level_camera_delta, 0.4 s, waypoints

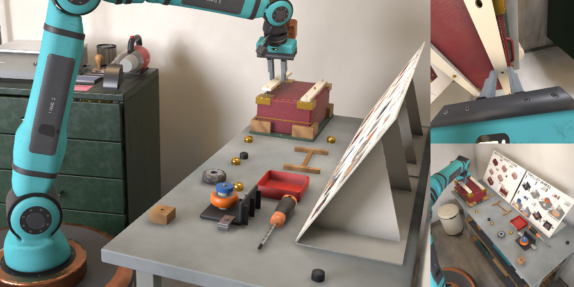R 196 383 1722, 12 94 32, -93 -1 37, 25. Camera 1329, 0 33 94, 100 -1 0

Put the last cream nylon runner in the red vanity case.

R500510500500500499475
